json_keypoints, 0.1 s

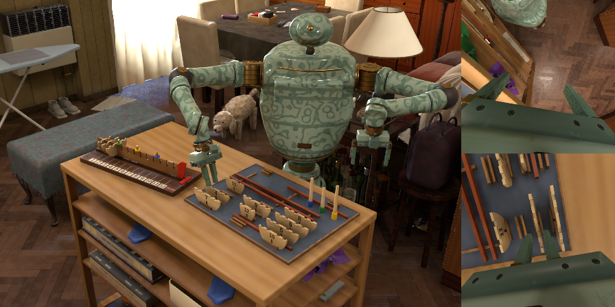R 549 -339 81, 19 23 -96, 77 -64 0, 22. L 371 234 95, 0 0 -100, 0 100 0, 110. Base. Camera 2096 -95 1016, -88 -10 -47, -11 99 -1
{"right": {"points": [526.4, -366.5, 195.6, 532.8, -325.7, 81.0, 565.4, -353.0, 81.0]}, "left": {"points": [371.5, 234.5, 215.2, 371.4, 299.5, 95.2, 371.5, 169.5, 95.2]}, "base": [0.0, 0.0, 0.000]}

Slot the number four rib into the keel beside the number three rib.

{"right": {"points": [526.8, -367.5, 183.1, 534.7, -328.0, 68.4, 564.2, -352.7, 68.4]}, "left": {"points": [371.6, 234.6, 215.1, 371.5, 299.6, 95.1, 371.5, 169.6, 95.1]}, "base": [0.0, -0.1, 0.000]}
